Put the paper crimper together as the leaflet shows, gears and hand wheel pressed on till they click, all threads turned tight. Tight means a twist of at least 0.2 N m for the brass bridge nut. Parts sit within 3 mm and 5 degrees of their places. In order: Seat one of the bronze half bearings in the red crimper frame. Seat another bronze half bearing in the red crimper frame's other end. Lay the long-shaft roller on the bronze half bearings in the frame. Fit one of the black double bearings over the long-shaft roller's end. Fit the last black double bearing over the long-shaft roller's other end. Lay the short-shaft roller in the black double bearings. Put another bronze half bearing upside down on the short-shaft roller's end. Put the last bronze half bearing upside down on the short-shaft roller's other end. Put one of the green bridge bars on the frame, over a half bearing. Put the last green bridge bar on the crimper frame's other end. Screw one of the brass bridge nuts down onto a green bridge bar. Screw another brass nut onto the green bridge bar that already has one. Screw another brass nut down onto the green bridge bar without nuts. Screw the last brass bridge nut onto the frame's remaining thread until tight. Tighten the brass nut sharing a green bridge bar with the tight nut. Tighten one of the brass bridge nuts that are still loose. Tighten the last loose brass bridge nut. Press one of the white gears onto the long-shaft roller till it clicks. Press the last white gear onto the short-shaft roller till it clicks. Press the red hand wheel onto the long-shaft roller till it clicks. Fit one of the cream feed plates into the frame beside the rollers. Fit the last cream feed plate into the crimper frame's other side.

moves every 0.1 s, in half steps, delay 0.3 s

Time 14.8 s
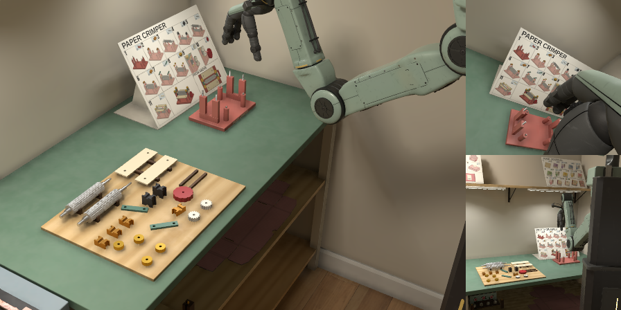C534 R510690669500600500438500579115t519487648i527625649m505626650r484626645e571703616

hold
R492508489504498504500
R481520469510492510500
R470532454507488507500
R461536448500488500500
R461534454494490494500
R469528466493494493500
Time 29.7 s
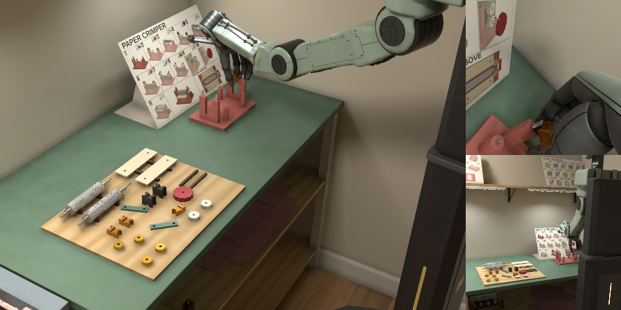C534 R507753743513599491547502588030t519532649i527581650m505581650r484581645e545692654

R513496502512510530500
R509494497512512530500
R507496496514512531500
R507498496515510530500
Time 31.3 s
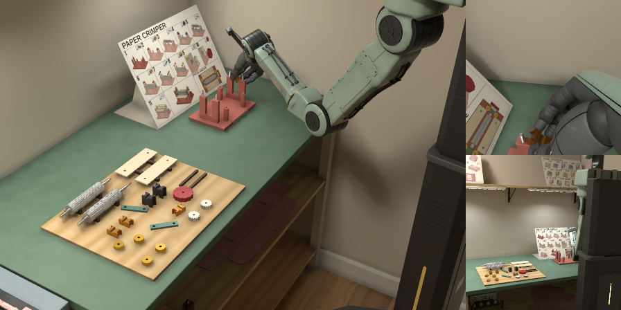C534 R509749743451582528561510578017t519538649i527573650m505574650r484574645e569724634

Rr500497499
hold
Ri500494498r500498499
R499494499497500494500t500509498r501497499
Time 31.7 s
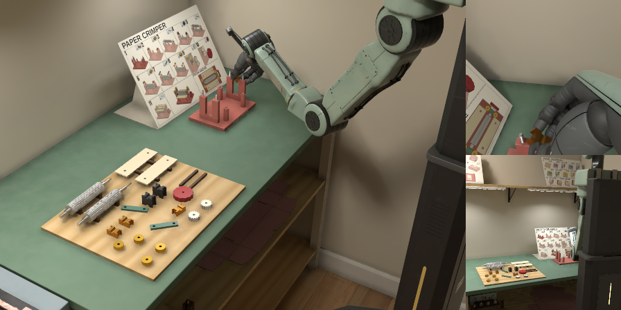C534 R509749743451583528561510578014t520539648i527573650m505573649r484572646e569724634

R497488500496498490500
R496486501493496487500
R496488501490494484500
R494490503488492479500
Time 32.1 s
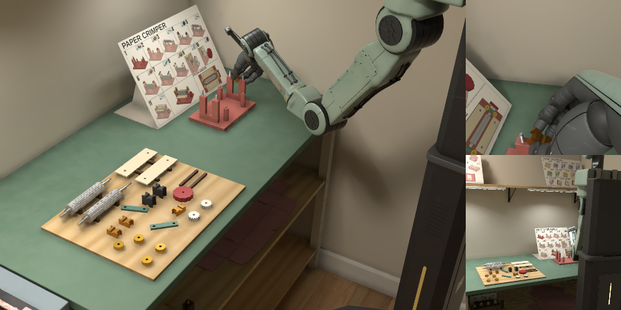C534 R509748743454585526561509579014t519539648i527572650m505573649r484572646e568723635

R493494501485492473500
R491496503484490471500
R493496504486490471500
R494496503486490471500
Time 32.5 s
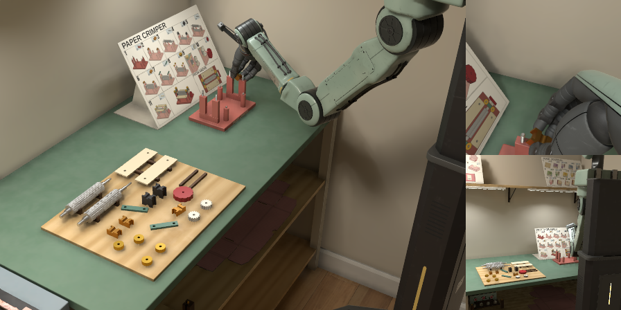C534 R508747744464592518558507581014t519539648i527572650m505573649r484570645e564719639

R493496501486488471500
R493494501488488473500
R493496501491490476500
R496498501496494484500
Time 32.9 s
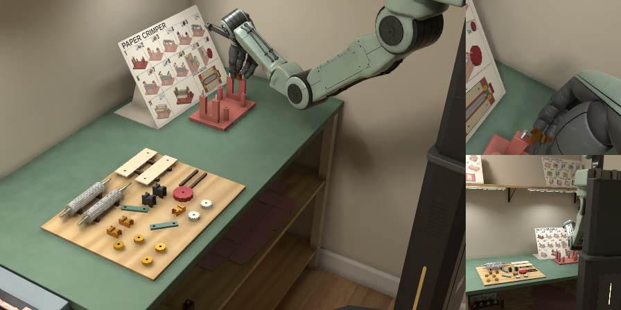C534 R508747743487599503552504586015t519539648i527572650m505573649r484569645e555708647

hold
R501498499
hold
R500500500
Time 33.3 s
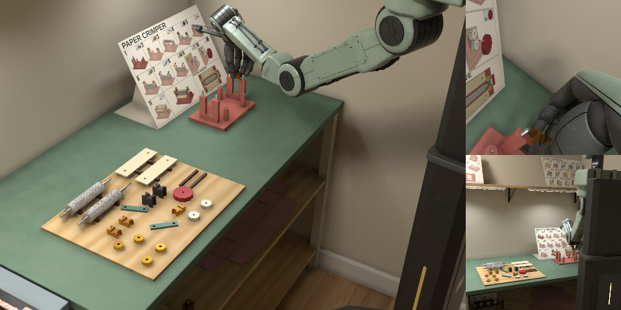C534 R507747744500600499548501588015t519539648i527572650m505573649r484569645e551703650

R500502500497504500500
R500504500497506500500
R499506501
R500508500500502500500
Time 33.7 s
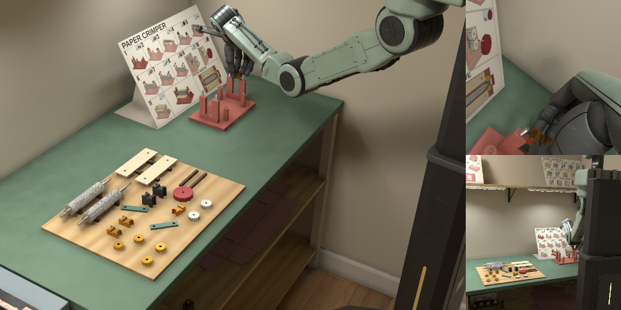C534 R507747743499600499548502588015t519539648i527572650m505573649r484569645e551703650

R500506500
R500506500
hold
Rt502509497m500498500
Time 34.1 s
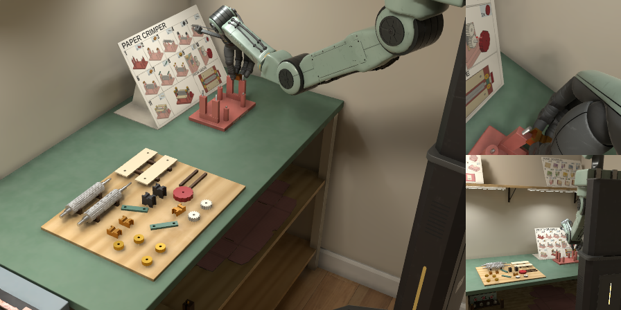C534 R507748744499600498551502586015t519539648i527572650m505573649r484569645e550701651

hold
hold
R500520500
R500540500
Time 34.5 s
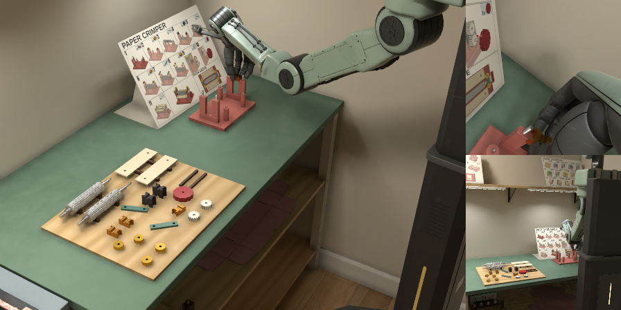C534 R507749744499600498551502586015t520539648i527573650m505573650r484569645e550701651

R500550500
R500550500
R500542500500500500500
R499530499
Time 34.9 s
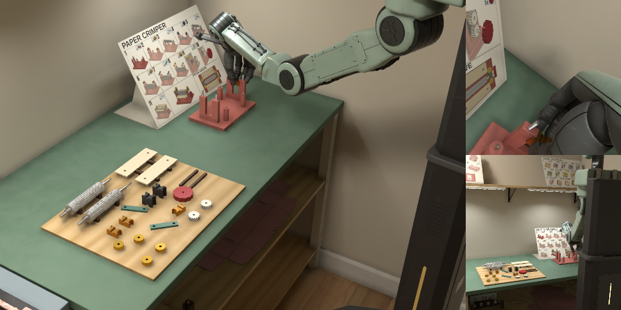C534 R507756744500600497551502586015t520539648i527572650m505573650r484569645e551702650

R499514499
hold
hold
Rt501507499i499495499
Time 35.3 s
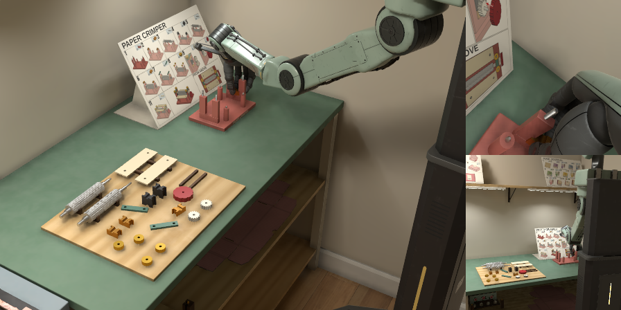C534 R507763743500600497551502586015t520539648i527572650m505573650r484570645e551702650

R500500500501500501500t500502500i500498500m500499500
Rt500499500i500501500m500501500r500501500
R501500499
Rm500502500r500501500
